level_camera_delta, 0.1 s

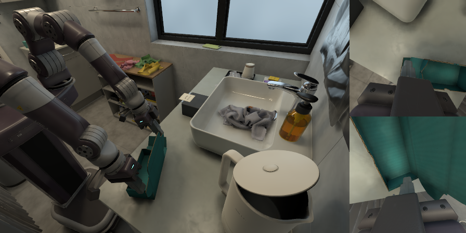R -146 499 251, 38 92 -9, 90 -39 -19, 0. L -100 484 476, 41 91 -10, -15 -4 -99, 0. Base. Camera 559, -5 64 76, 100 7 0

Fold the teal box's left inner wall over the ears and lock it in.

R499509502501500501500 L497500478504500500527 B500500500
